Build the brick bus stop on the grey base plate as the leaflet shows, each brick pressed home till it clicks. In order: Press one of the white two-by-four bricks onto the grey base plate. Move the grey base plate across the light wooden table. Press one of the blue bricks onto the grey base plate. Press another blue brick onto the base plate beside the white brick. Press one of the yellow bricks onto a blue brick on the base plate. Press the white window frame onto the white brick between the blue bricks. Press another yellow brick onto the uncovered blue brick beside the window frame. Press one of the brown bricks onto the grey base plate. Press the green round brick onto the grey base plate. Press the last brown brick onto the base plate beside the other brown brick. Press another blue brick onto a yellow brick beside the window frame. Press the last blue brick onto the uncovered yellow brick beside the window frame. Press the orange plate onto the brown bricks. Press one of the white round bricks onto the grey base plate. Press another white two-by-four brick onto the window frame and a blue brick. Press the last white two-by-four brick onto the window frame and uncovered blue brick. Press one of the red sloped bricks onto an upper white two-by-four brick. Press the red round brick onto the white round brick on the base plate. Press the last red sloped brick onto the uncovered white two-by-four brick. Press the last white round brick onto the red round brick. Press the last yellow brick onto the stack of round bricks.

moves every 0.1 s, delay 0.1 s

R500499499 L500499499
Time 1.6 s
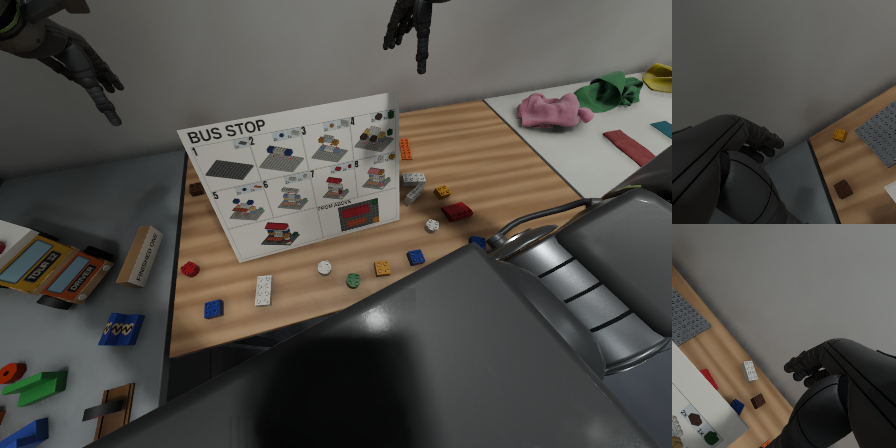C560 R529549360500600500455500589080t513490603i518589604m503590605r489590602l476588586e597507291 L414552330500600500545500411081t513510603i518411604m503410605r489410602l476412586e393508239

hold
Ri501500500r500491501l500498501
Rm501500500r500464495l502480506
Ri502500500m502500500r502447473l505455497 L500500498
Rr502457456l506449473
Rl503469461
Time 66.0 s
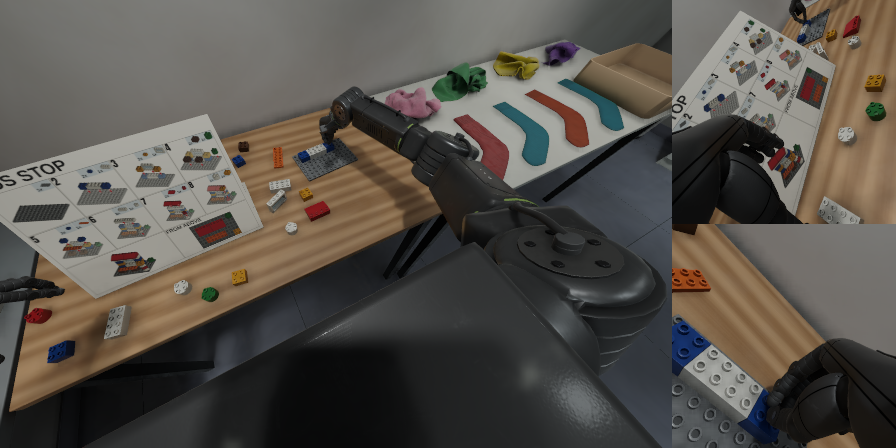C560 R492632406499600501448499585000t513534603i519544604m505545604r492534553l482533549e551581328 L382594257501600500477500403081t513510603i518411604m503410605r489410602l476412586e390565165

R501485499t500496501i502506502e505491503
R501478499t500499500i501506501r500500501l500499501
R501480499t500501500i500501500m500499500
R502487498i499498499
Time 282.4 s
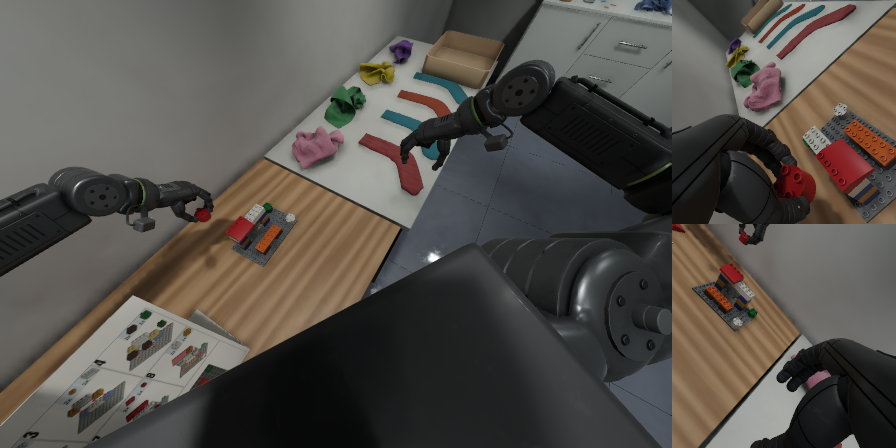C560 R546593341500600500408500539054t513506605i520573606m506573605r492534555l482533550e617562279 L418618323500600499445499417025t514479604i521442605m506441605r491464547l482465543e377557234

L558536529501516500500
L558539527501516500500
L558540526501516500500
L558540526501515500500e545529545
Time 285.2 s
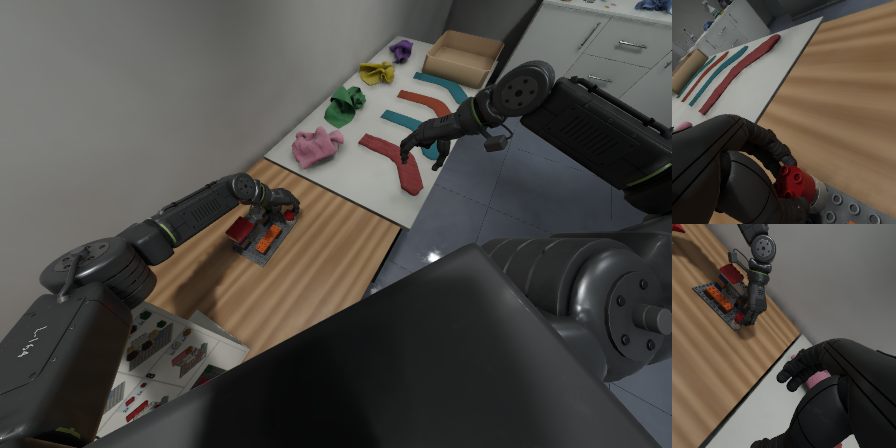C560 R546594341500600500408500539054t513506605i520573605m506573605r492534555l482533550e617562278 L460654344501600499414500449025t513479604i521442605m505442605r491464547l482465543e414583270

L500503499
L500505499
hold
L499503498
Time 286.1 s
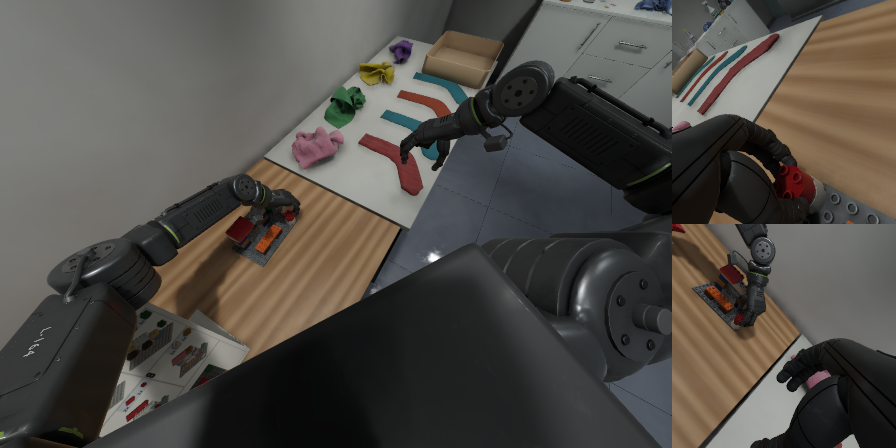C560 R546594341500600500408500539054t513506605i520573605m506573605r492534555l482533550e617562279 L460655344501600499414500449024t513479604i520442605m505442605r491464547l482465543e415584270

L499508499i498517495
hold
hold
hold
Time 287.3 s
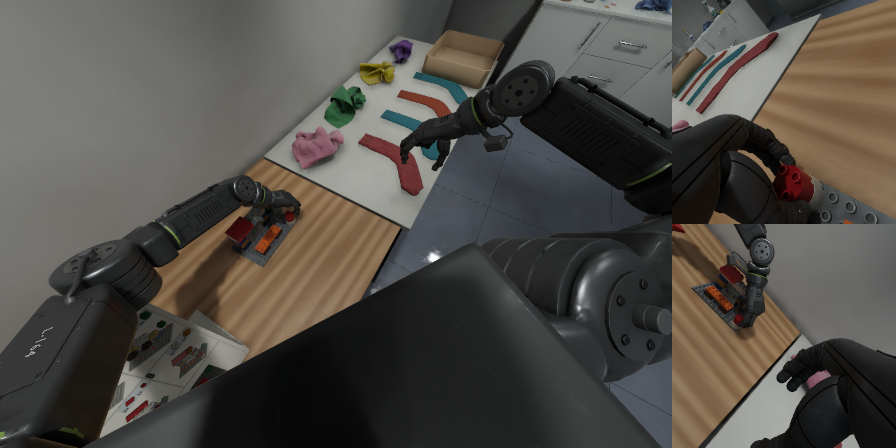C560 R546594341500600500408500539054t513506605i520573605m506573605r492534555l482533550e617562278 L460655344501600499414500449031t513482604i520439605m506439605r491464547l482465543e415584270

L500459499500506500500t500514500i500485500m500485500r500501505l500501503
L498447497500511500500i500490500m500490500l501502504e485472504
L489442489500515500500r500500502l500501505e477470499
L478445479500518500500t500502500r500500502e470472491
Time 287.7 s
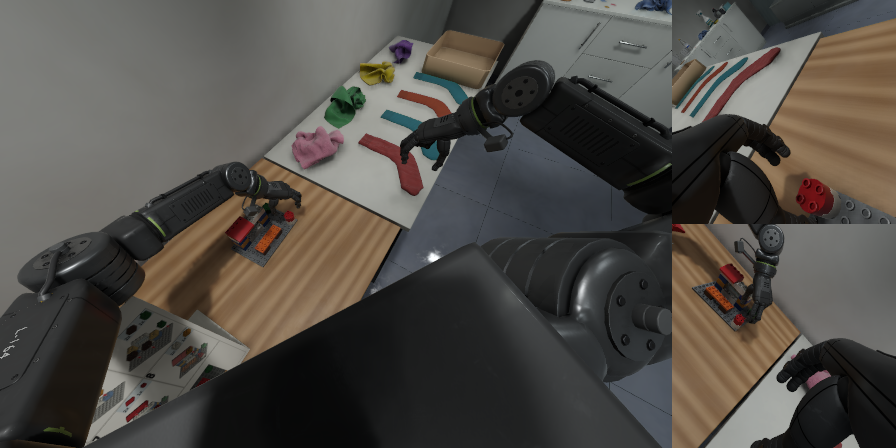C560 R546594341500600500408500539054t513506605i520573605m506573605r492534555l482533550e617562278 L460643344500600499411500455059t513496604i520425605m506424605r491466552l482467547e412579270

L465461466500519499500e463482479
L455479457500520499500r500500502e461491471
L449494450499520499500r500500502
L446502448499520500500
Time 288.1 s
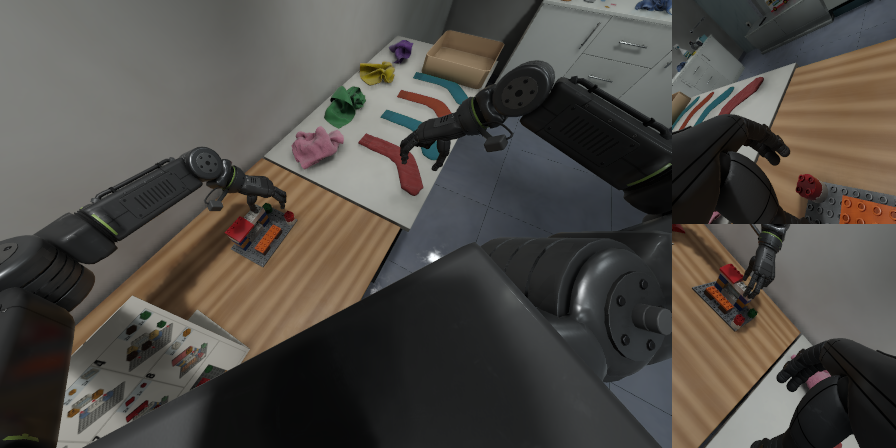C560 R546594340500600500408500539054t513506605i520573605m506573605r492534555l482533550e617562278 L450632334500600500404500474060t513497604i520424605m506424605r491466554l482468549e401572265

L446506447499519500500
L446508447500519500500e470499461
L445508446500520500500
L445508446499520500500
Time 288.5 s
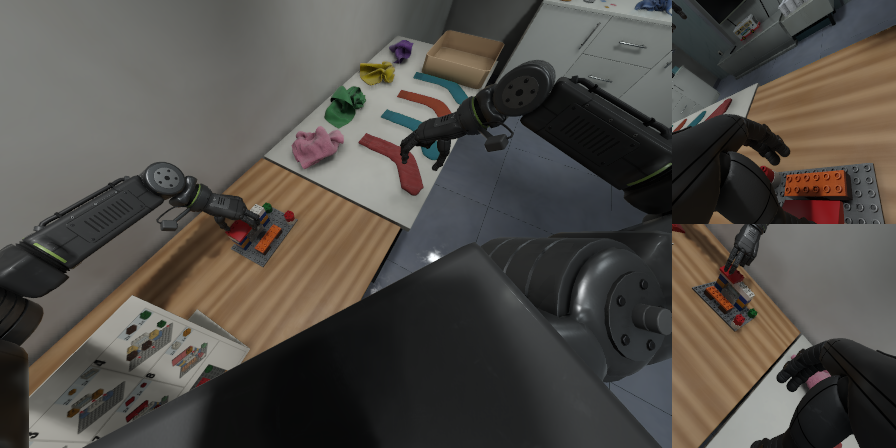C560 R546593341500600500408500539054t513506605i520573605m506573605r492534555l482533550e617562278 L433633318500600500400500494060t513497604i520424605m506424605r491466555l482468550e390573253

L445508446499520500500e478490466
L445508447499520499500e480481469
L445508447499520499500e482474474
L445508447500519500500e484473476
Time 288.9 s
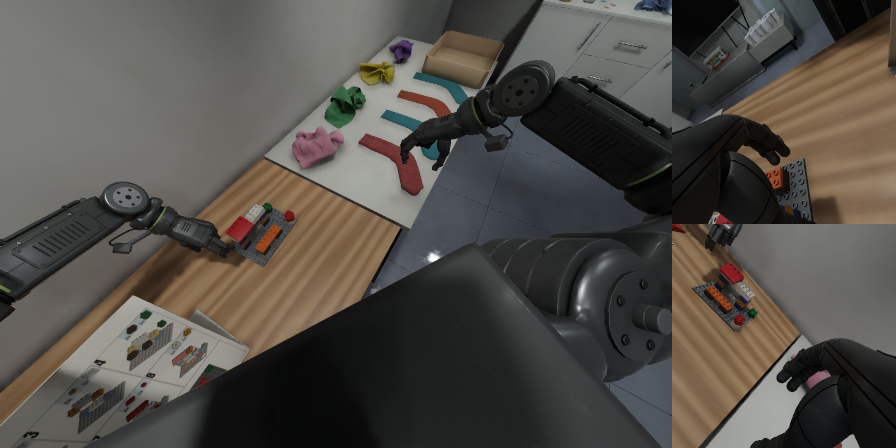C560 R547593341500600500408500539054t513506605i520573605m506573605r492534555l482533550e617562279 L418635304500600500401500513060t513497604i520424605m506424605r491466555l482468550e382570241

L445508447500519500500e486472477
L445507447500519500500e488473479
L445507446499519500500e491475482
L445507447499519500500e492484480
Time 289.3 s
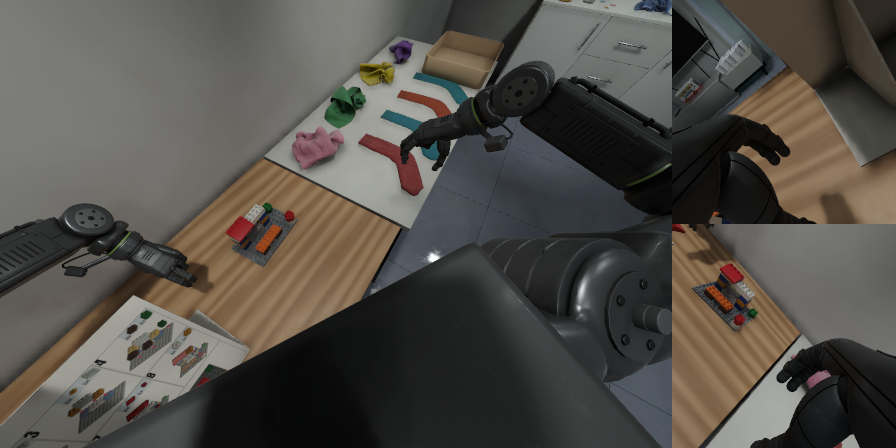C560 R547593341500600500408500539054t513506605i520573605m506573605r492534555l482533550e617561279 L399638286500600500407500536060t513497604i520424605m506424605r491466555l482468550e377561233

L445509447499519500500e494488480
L447514448500519500500e495493485
L454523455500519500500e499498493
L463533463500518501500e501509502
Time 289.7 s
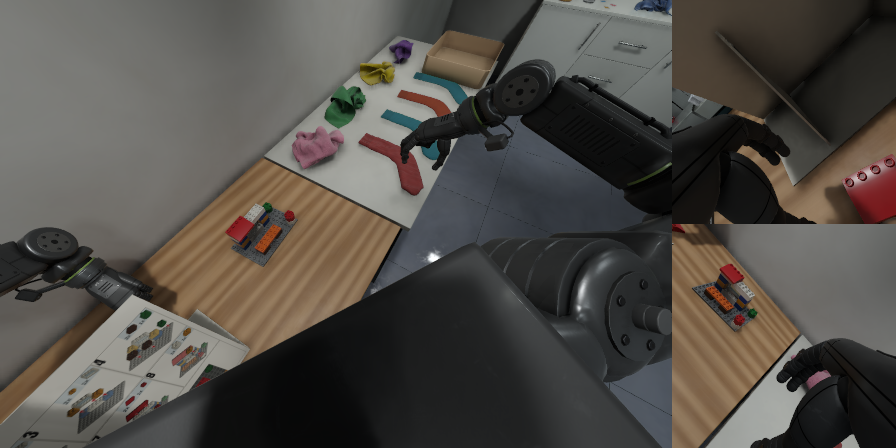C560 R546593341500600500408500539054t513506605i520573606m506573605r492534555l482533550e617562279 L382641270501600500416500554060t513497604i520424605m506424605r491466555l482468550e375556227

L476536476499514501500
L486534486499510501500
L494523493
hold
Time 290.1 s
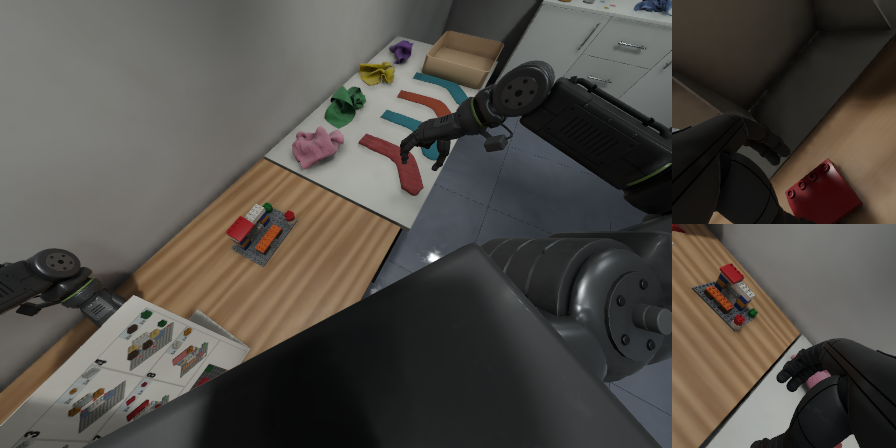C560 R547594341500600500408500539054t513506605i520573605m506573605r492534555l482533550e617562279 L375652263501600499425501566060t513497604i520424605m506424605r491466555l482468550e376560228

hold
hold
hold
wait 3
L501500500
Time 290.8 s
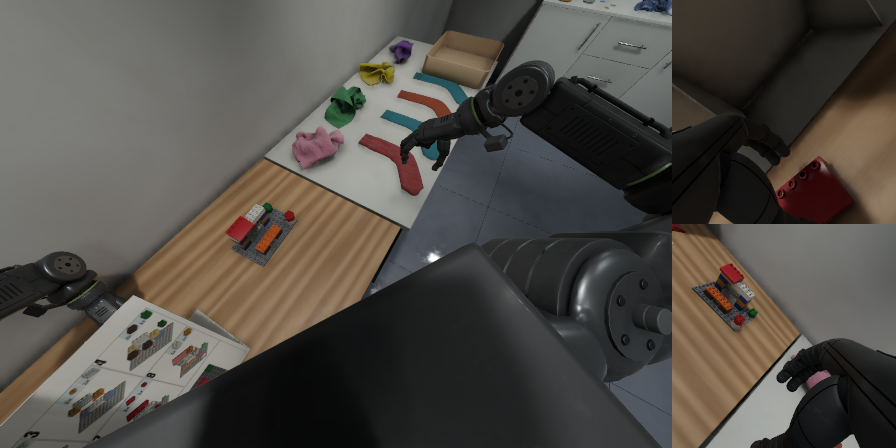C560 R546594341500600500408500539054t513506605i520573606m506573605r492534555l482533550e617562279 L374654262500600499426500567060t513497604i520424605m506424605r491466555l482468550e376562229

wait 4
L501510500501500500500
L501520501
L501527501
L500527500
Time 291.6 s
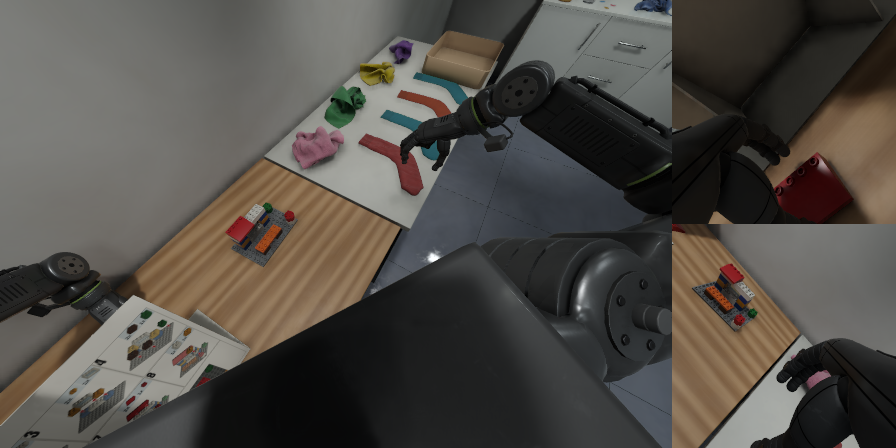C560 R546594341500600500408500539054t513506605i520573605m506573605r492534555l482533550e617562279 L375657263500600500425500567060t513497604i520424605m506424605r491466555l482468550e377563230

L500519499
hold
hold
hold
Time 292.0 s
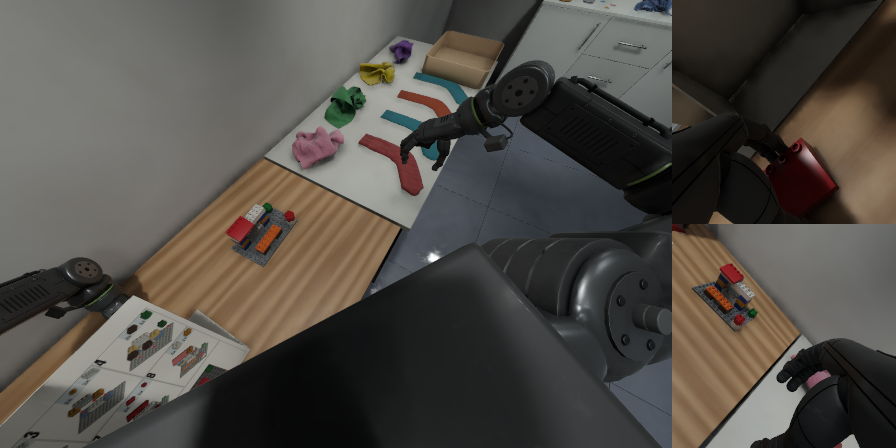C560 R547594341500600500408500539054t513506605i520573605m506573605r492534555l482533550e617562279 L375663263500600500425500567060t513497604i520424605m506424605r491466555l482468550e379568232

hold
hold
L500502499m499500501
hold
hold
L500503500t500499500m500499501
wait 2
Lt500499500
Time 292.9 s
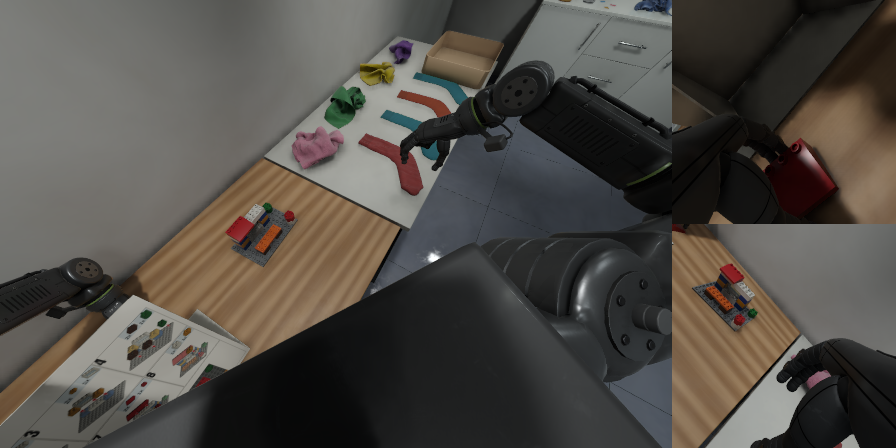C560 R546594341500600500408500539054t513506605i520573605m506573605r492534555l482533550e617562279 L374664263500600500426500567060t513497604i520424605m506425605r491466555l482468550e378569233

Lm499499502
Lt500496500i500503500m499503501
Lt500491500i500509500m500508501
Lt500487500i500512500m500512500
Lt500487500i500511500
Lt500494500i500505500m499511500
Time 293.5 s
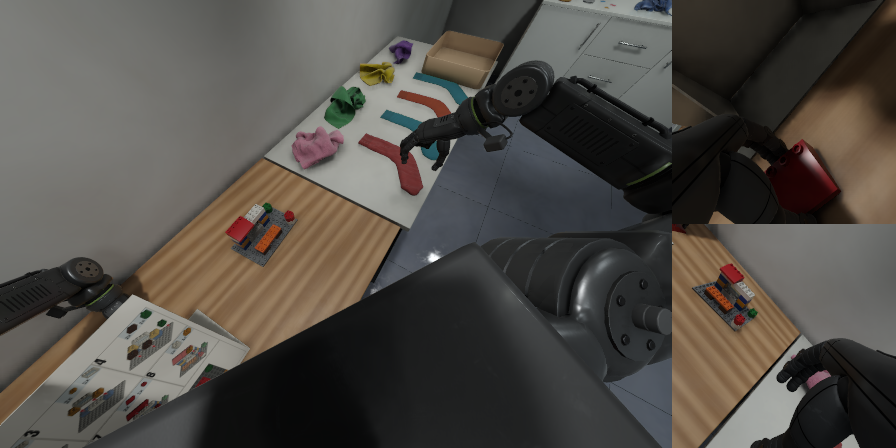C560 R546594341500600500408500539054t513506605i520573605m506573605r492534555l482533550e617562279 L374664263501600500426501567050t513492604i520432605m506428605r491466555l482468550e378569233

Lt500497500i500502500m500497500
Lt500492500i500504500m500498500r500500499l501499499
Lt500489499i500506499m500499500r500500498l501499498
Li499506499m500502500
Lt500489499i499508499m500504500r500500498l501500498
L500503498i499509499r500500498l500500498
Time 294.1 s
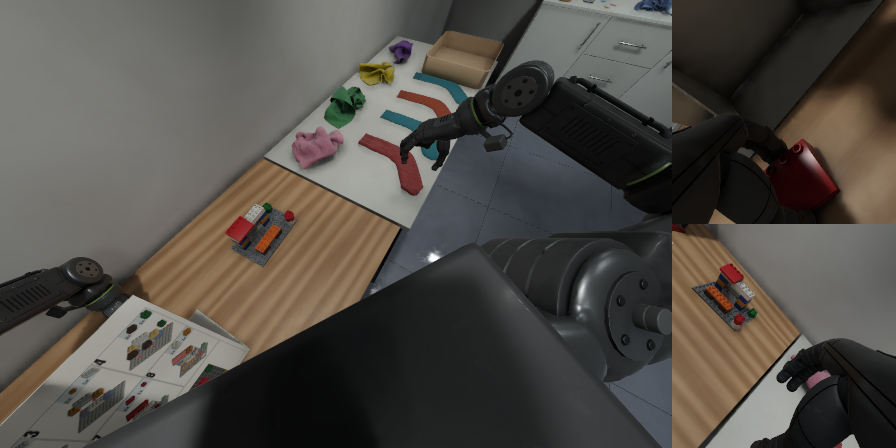C560 R546594341500600500408500539054t513506605i520573605m506573605r492534555l482533550e617562279 L374664263500600500425500567044t512489605i520433605m506432605r491466553l482467548e378569233

L500502499
L500499499t501489499r500500498l500500498
L500489499
L500477499r500500498l500499498
L500462499
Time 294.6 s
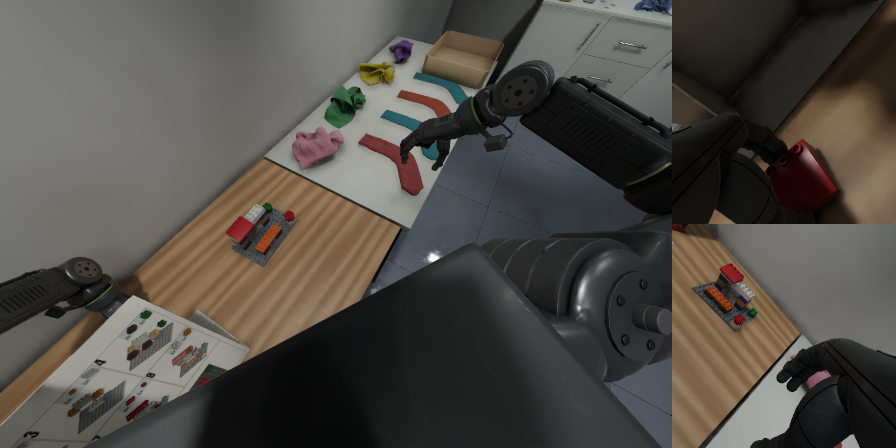C560 R546594341500600500408500539054t513506605i520573605m506573605r492534555l482533550e617561279 L375662263500600500425500567044t512489605i520434605m506433605r492466550l482467545e378568232

L500454498r500499498l500499498e491468483
L500455498e493467487
L500462499e495472494
L500475499e497482498
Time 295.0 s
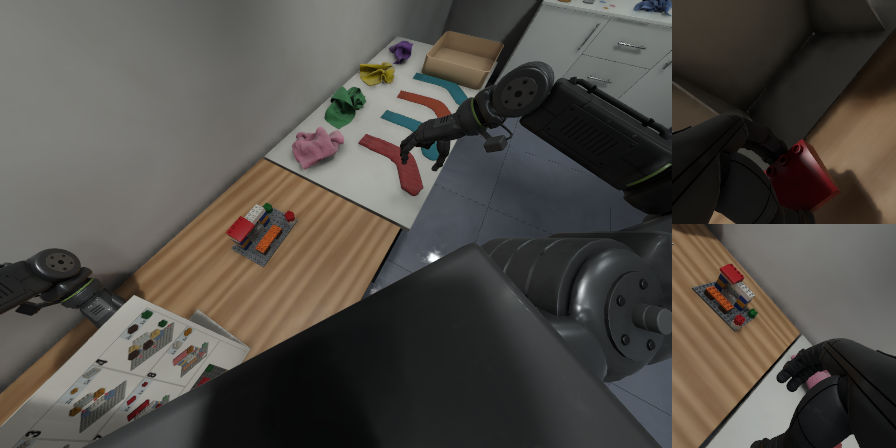C560 R546594341500600500408500539054t513506605i520573605m506573605r492534555l482533550e617562279 L374650263500600501426499567044t512489605i520434605m506433605r492465548l482466543e375560227

Lr500499499l500499500e499489500
hold
hold
hold
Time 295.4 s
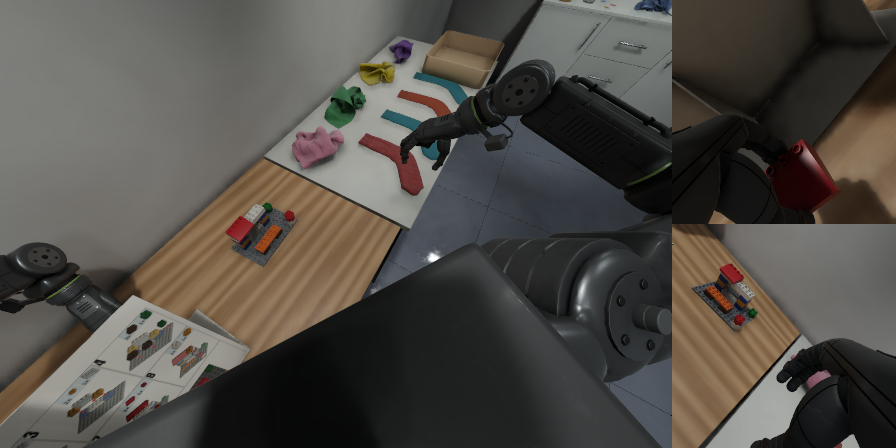C560 R546593341500600500408500539054t513506605i520573605m506573605r492534555l482533550e617562279 L374644263500600500425500567044t512489605i520434605m506433605r492464547l481465543e375554226

hold
B496502500
B485508500
B473515499
B465520499
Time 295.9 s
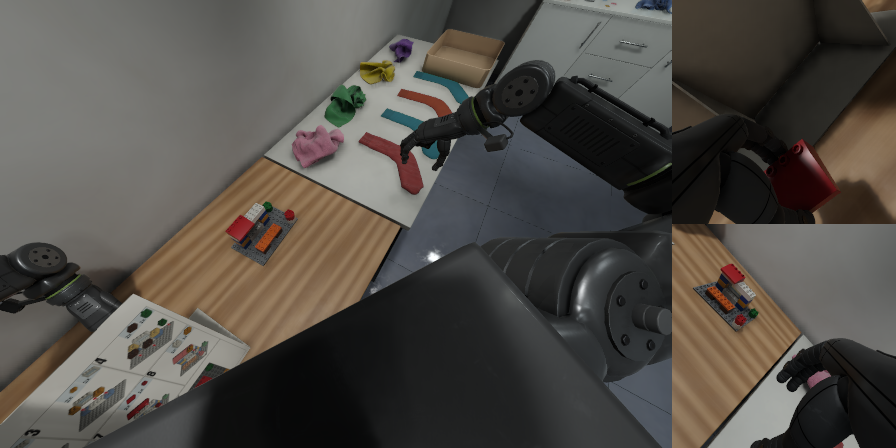C560 R547594340500600499408500539054t513506605i520573605m506573605r492534555l482533550e617561276 L374644262500600499425500567044t512489605i520434605m506433605r492464547l481465543e375554224

L500499494 B466519500
B476513500
Lt502488499
hold
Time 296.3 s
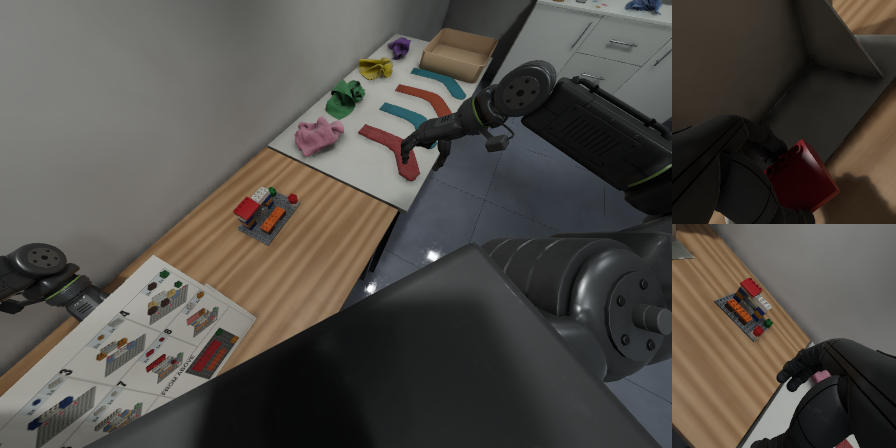C559 R547592342500600501408500539054t513506605i520573605m506573605r492534555l482533550e617562282 L375644264500600501425499567044t512489605i520434605m506433605r492464547l481465543e375554230

hold
hold
hold
hold
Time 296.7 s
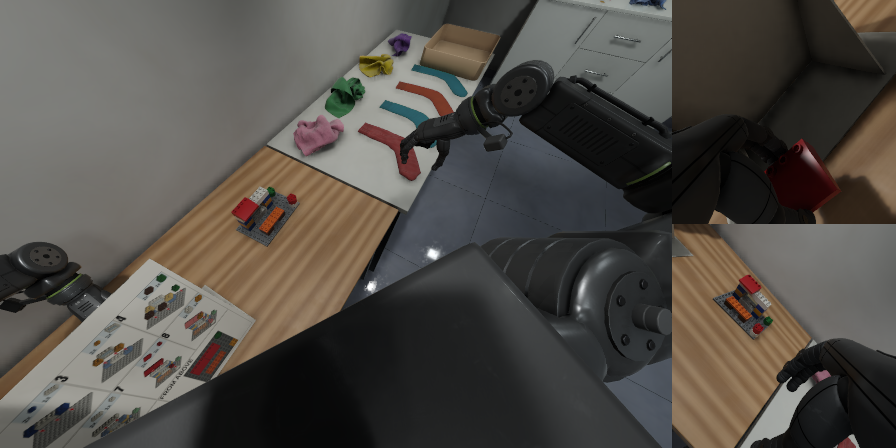C560 R546594340500600499408500539054t513506605i520573605m506573605r492534555l482533550e617561277 L375645262500600499426500567043t513489605i520434605m506433605r492464547l481465543e375554225

hold
hold
hold
hold
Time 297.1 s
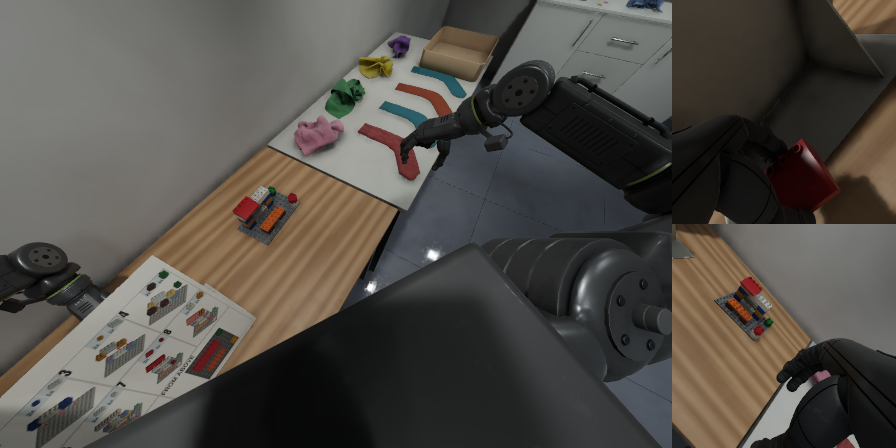C560 R546593341500600500408500539054t513506605i520573606m506573605r492534555l482533550e617562280 L375644263500600500425500567043t513489605i520434605m506433605r492464547l481465543e375554227

hold
L504497503500496500500
L507495509500491500500
L512492518500485500500
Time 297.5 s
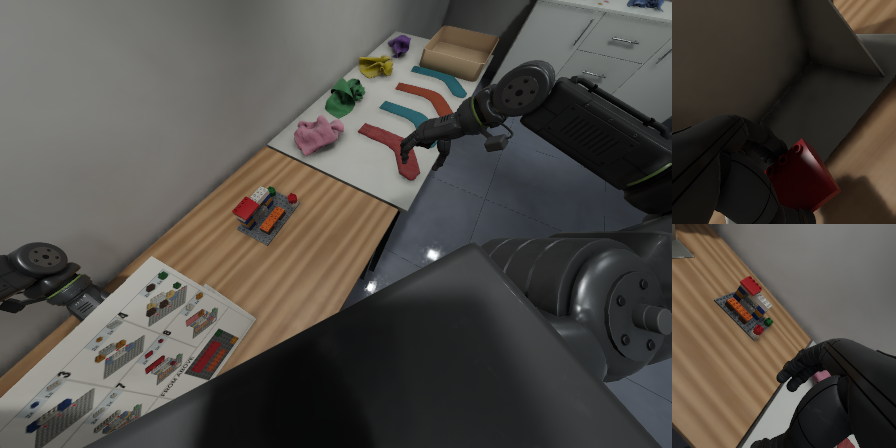C560 R547593341500600500408500539054t513506605i520573605m506573605r492534555l482533550e617562279 L375644263500600500425500567043t513489605i520434605m506433605r492464547l481465543e375554226

L516490524500480500500
L520488528500476500500
L521487529500474500500
L522486530501473500500e500496505
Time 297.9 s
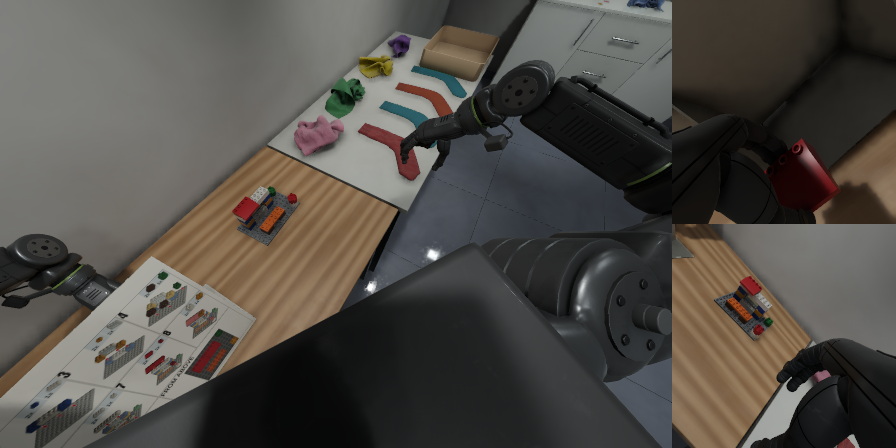C560 R546593341500600500408500539054t513506605i520573606m506573605r492534555l482533550e617562279 L379642270500600500414500551043t513489605i520434605m506433605r492464547l481465543e375554227

L522486531501473500500e501496502
Re500499501 L522486531501473499500
L522486531500473499500
L522487530500473499500e500503498
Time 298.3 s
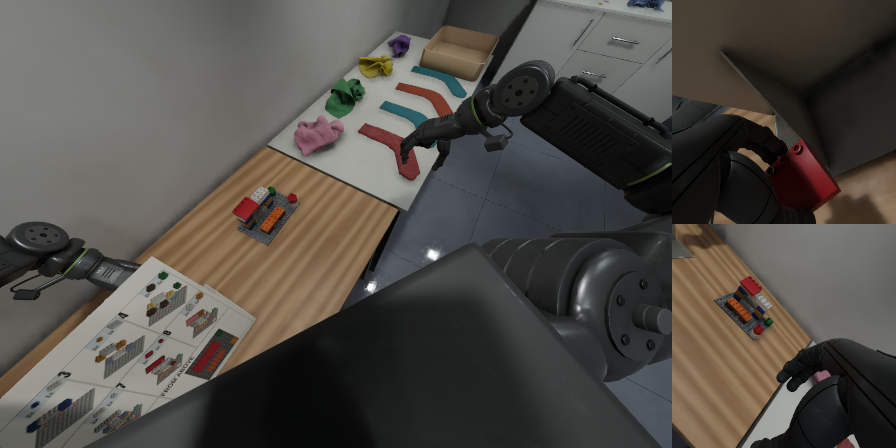C560 R546594341500600500408500539054t513506605i520573605m506573605r492534555l482533550e617562279 L386638280499600500403499524043t513489605i520434605m506433605r492464547l481465543e375553228

L522486531500472500500e499504498
Re500500501 L522486531501472500500e500501499
L522486531501472500500
L522486531501473500500e500499500
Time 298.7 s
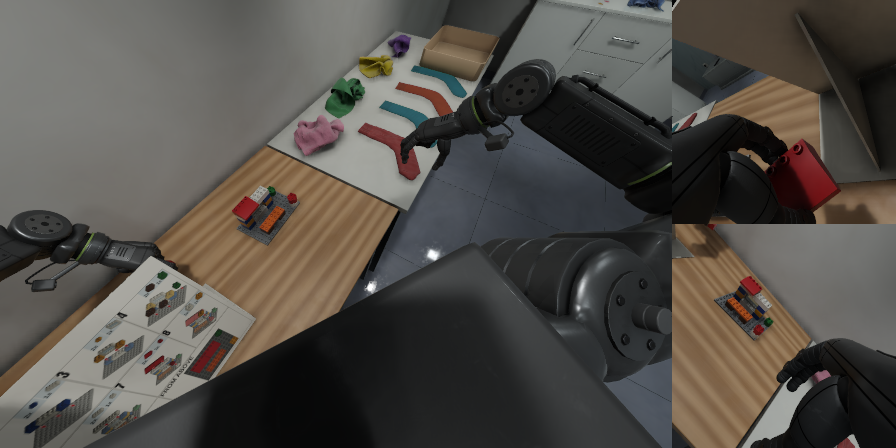C560 R547593341500600500408500539054t513506605i520573605m506573605r492534555l482533550e617561279 L393633290499600499400499494043t513489605i520434605m506433605r492464547l481465543e375553228

Re500499500 L522487531501473500500
L522487531501473499500e501496505
Re500497500 L522485531501473499500e502493507
L522486531501473499500e502493510
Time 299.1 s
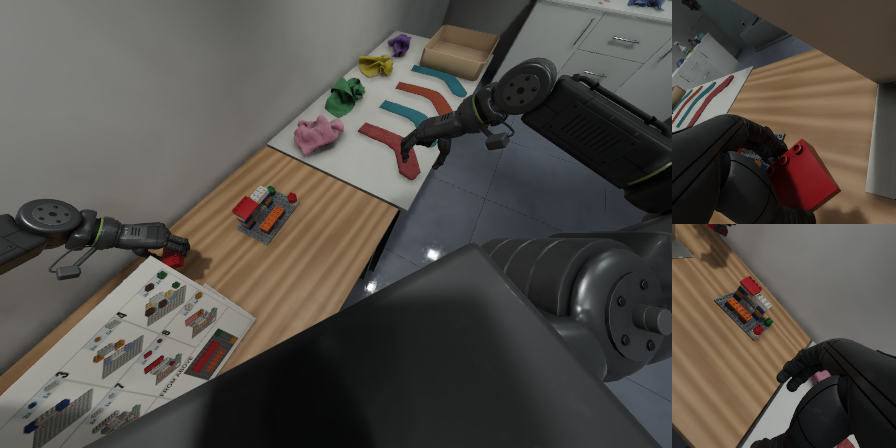C560 R546593341500600500408500539054t513506605i520573605m506573605r492534555l482533550e617561279 L399629299499600499405499468043t513489605i520434605m506433605r492464547l481465543e375551229

L522486531501473500500e504487513
L522487531501472500500e506481517
L522487531501472500500e507482519
L522486530501472500500e509482522
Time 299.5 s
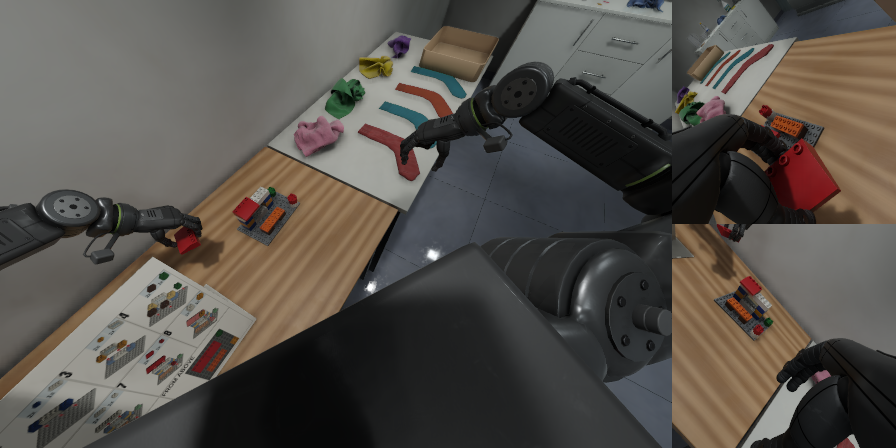C560 R547594341500600500408500539054t513506605i520573605m506573605r492534555l482533550e617562279 L406626310500600499421499439043t513489605i520434605m506433605r492464547l481465543e376549233

L522485530501473500500e511481524
L522485530501473500500e513480526
L522485531501473499500e516479529
L523485531501473499500e518481530
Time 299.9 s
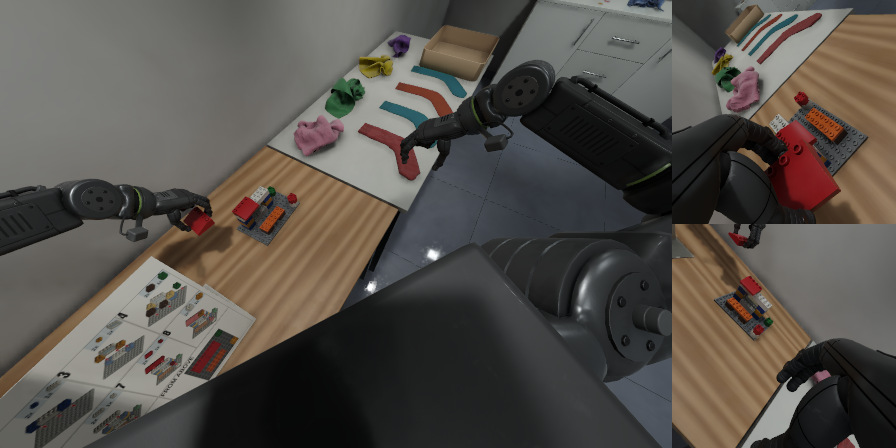C560 R546593341500600500408500539054t513506605i520573605m506573605r492534555l482533550e617562279 L413621320499600499443499418043t513489605i520434605m506433605r492464547l481465543e379542240

L523486531500473499500e517489528
L523486531500472499500e515501526
L522486532501472500500e515507526
L521486532501471500500
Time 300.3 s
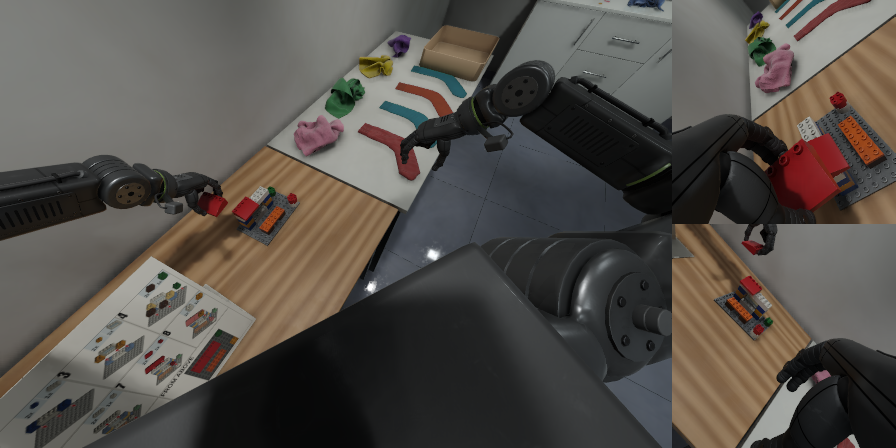C560 R546594341500600500408500539054t513506605i520573605m506573605r492534555l482533550e617562279 L420617330500600499469499405043t513489605i520434605m506433605r492464547l481465543e385538249

L521485532502471500500
L522485531501472500500
L522486531501472500500
L522487531501472500500
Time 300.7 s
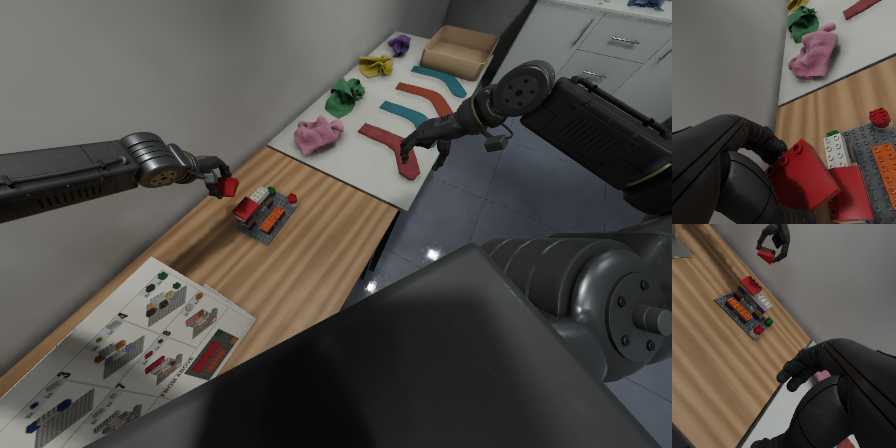C560 R546594341500600500408500539054t513506605i520573605m506573605r492534555l482533550e617562279 L427613341500600499499499400043t513489605i520434605m506433605r492464547l481465543e391539258

L522489531501472500500
L521496530501473500500e540503535
L520505528501473500500
L516517522501473500500
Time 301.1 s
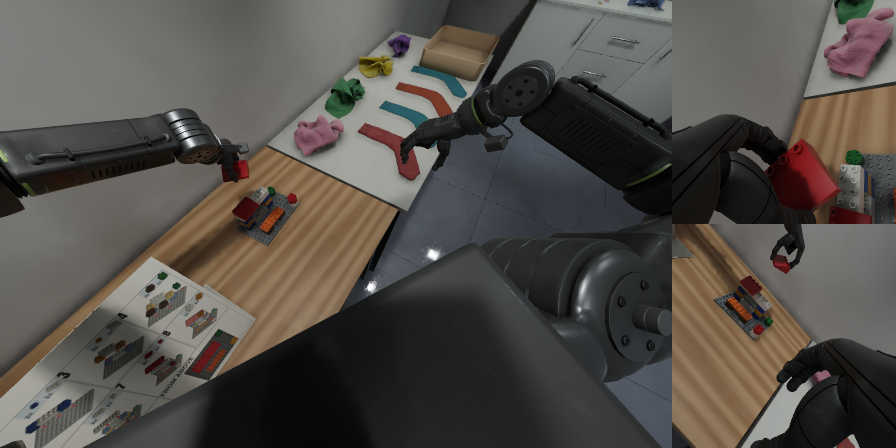C560 R546594341500600500408500539054t513506605i520573605m506573605r492534555l482533550e617562278 L433610350500600499525499403043t513489605i520434605m506433605r492464547l481465543e401540268

L512527515501473500500
L507535508500473501500t500489498m500503499
L503538503500472501500
L501539500500472501500e532529515
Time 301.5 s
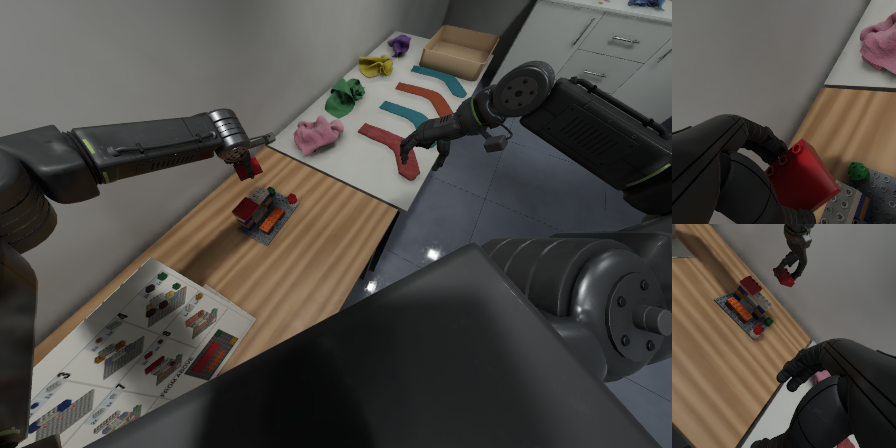C560 R546594340500600500408500539054t513506605i520573606m506573605r492534555l482533550e617562278 L438617357501600499556499417043t513489605i520434605m506433605r492464547l481465543e412546277

L500539499501473500500
L500538499501474500500
L500536499501476500500e529540507
L500532498500481501500e525538502
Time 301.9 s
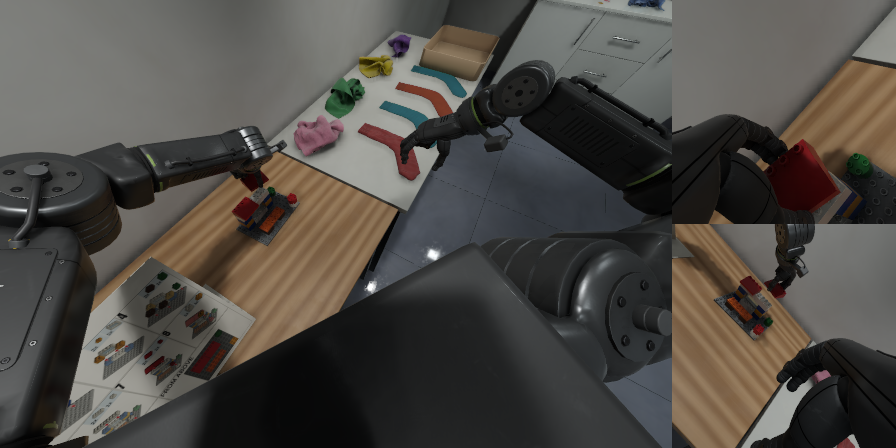C560 R546594340500600500408500539054t513506605i520573605m506573605r492534555l482533550e617562278 L438629358501600499578499437043t512489604i520434605m506433605r492464547l481465543e422555281

L499527497500487501500e519535500
L499518497500492501500
hold
Lt502488499
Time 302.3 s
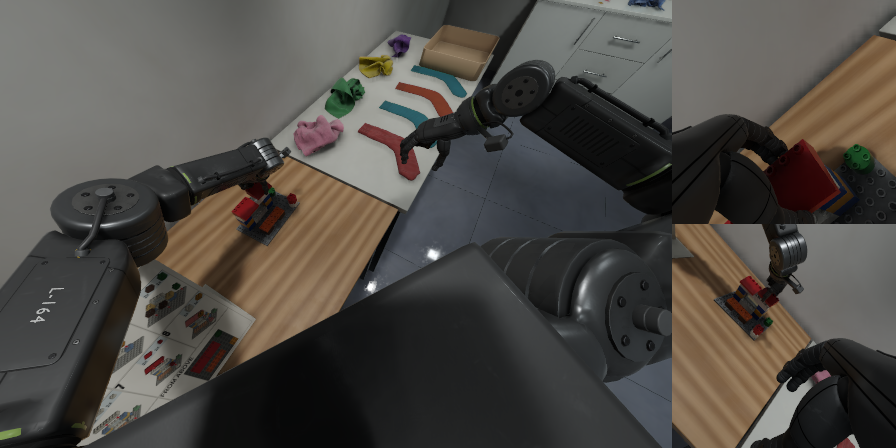C560 R546594340500600500408500539054t513506605i520573605m506573605r492534555l482533550e617562278 L438638358500600499588499452043t512489604i520434605m506433605r492464547l481465543e428566282

hold
hold
hold
hold
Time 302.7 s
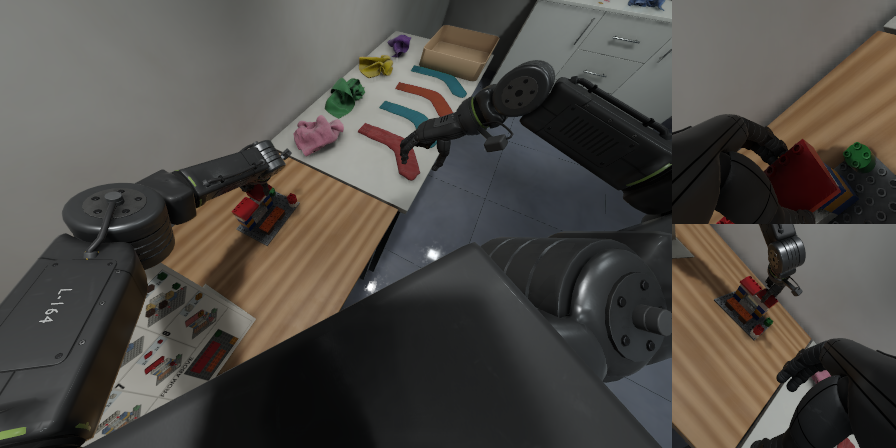C560 R546594340500600500408500539054t513506605i520573605m506573605r492534555l482533550e617562278 L438639358500600499588500453043t513489604i520434605m506433605r492464547l481465543e429567282

hold
L499499498
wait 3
L498502496501499500500
L497504494501497500500
L496505494e497509496
L497504495e498510497
